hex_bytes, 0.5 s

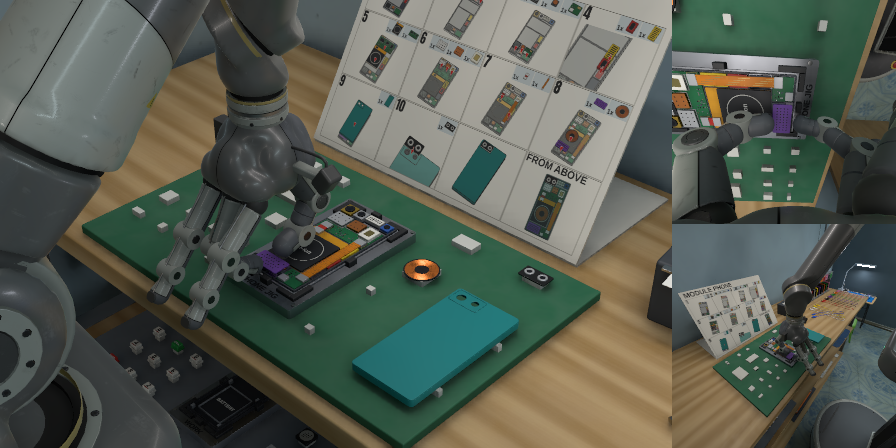R -86 656 918, 0 100 0, -71 0 -71, 20, tips 0 -23 158, 30 124 157, 0 20 160, -30 121 161. Base. Camera 692, -1 55 83, 100 2 0

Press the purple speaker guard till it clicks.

7FF7F37CA800800800E0E8008198008008008008007E680180082C7D0800800800
